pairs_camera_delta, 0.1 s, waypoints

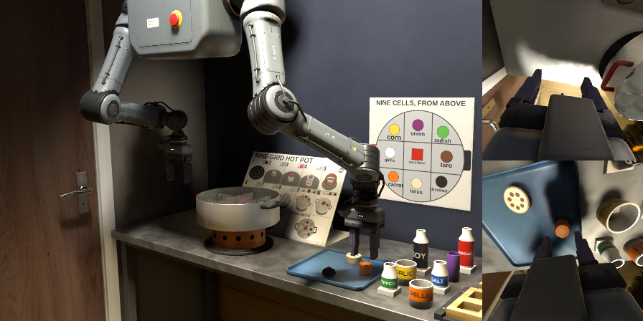R 333 250 1457, 2 99 15, 78 8 -62, 46. L -220 64 1911, 3 99 15, 74 8 -66, 80. Base. Camera 540, -3 -99 -15

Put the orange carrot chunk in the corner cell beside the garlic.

R: position x=-1 y=+24 z=+2 rotation rx=-0.1 ry=+0.0 rz=-0.1 | L: position x=+0 y=+0 z=+0 rotation rx=+0.3 ry=-0.2 rz=+0.2 | base forward=+0 left=+0 turn_left=+0.0
